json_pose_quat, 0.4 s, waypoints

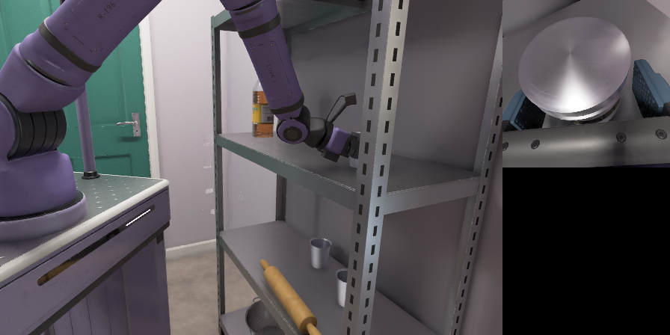R 891 243 1069, 89 28 -36, 29 -96 0, 94. Camera 795 -520 1206, -23 94 -24, 97 24 1
{"arm": {"position": [0.891, 0.243, 1.069], "rotation": [0.085, -0.816, -0.122, -0.559], "gripper": 0.094}}

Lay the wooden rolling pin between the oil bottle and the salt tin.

{"arm": {"position": [0.837, 0.228, 1.074], "rotation": [0.084, -0.816, -0.120, -0.559]}}
